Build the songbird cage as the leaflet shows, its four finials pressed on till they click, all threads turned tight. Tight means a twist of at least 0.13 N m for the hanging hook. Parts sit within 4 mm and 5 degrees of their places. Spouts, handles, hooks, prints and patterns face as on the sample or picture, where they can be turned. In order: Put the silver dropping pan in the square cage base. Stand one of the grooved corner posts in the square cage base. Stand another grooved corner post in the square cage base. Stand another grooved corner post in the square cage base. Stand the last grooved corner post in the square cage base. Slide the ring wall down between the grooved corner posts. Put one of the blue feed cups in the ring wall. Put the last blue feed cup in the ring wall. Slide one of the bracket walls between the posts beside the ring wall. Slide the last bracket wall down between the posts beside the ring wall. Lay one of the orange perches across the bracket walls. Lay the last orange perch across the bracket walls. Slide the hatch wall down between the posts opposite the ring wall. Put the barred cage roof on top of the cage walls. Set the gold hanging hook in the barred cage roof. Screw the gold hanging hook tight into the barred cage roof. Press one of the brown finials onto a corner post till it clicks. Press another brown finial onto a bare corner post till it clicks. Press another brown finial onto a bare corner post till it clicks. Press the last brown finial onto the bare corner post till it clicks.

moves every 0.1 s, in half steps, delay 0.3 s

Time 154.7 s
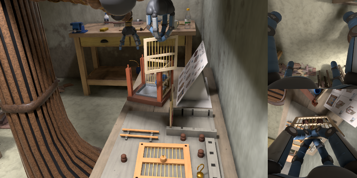C527 R524569521500600499581499442006t500487676i510497675m498512677r488503677e488511423 L482645767500600500562500421195t500610679i610500679m500390679r390500679e467557665

R459496540500536500500t498526480i469518474r540485464
R461498540502536500500t498526481
R459498540502536500500t498526481
R459498540500536500500t498526481i469519475r540484464e515504534
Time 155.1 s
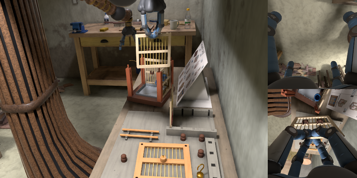C527 R517568529500600499565499424006t500487676i511497675m498512677r488503677e491509429 L481645767500600500562500421195t500610679i610500679m500390679r390500679e467557665

R460504538500536502500t498526481m508461467e515502538
R464514535500532502500t497526481i469520475
R472526526502524500500t497526481
R486532511502512500500t497526480r540483463
